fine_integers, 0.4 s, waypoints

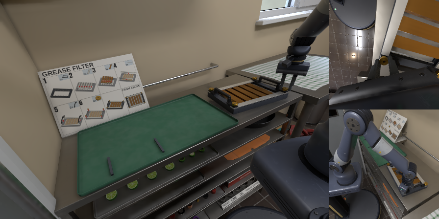R 462 -216 57, 0 0 -100, 75 66 0, 24. Base. Camera -127 449 417, 85 -9 -52, -17 -98 -10
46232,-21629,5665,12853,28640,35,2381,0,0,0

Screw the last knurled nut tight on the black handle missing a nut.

46236,-21561,5615,19686,24455,12,1170,2,-7,1
